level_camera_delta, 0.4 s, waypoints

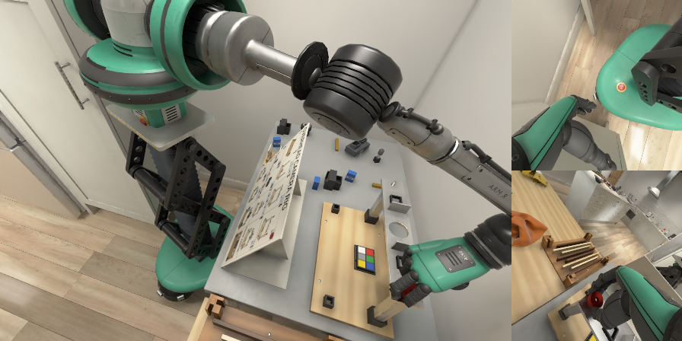R 311 469 140, 1 100 -1, -99 1 -16, 19, tips 7 31 123, 26 62 125, 7 69 126, -10 43 56, -22 42 51. L -418 967 857, -46 76 -45, -65 -64 -41, 96, tips 15 12 123, 21 -106 124, 4 -106 125, -13 -107 122, -28 -104 102. Base. Camera 1484, 2 72 70, 100 -3 0

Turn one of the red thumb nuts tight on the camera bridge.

R502498504501499500487t500499500i500500500r500500500l501499500 L500500500499500500500t500500500i500500500m500500500 B500500501
